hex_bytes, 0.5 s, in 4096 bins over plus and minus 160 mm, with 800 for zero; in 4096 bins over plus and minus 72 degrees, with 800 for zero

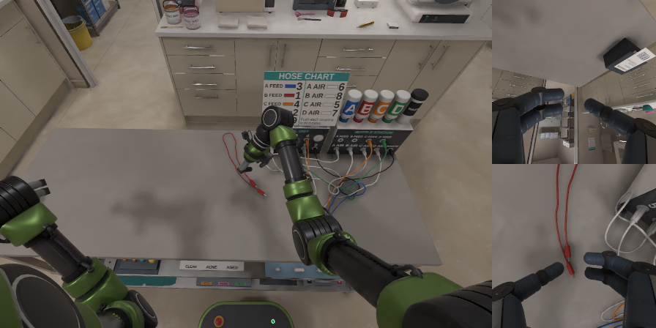R 33 718 495, -1 99 12, 82 -6 57, 26, tips 0 -22 130, 12 21 131, -12 21 131. L -582 556 305, -33 72 61, -91 -6 -41, 27, tips 0 22 129, 12 -21 131, -12 -22 131. Base. Head 0 54. Camera 1665, 0 81 58, 100 0 0

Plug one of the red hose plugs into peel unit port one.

7DE791AA983171A7E9CBC8008008008008008008008008007FE7FD803800800800C9E800800800800800800800800800800800800800800
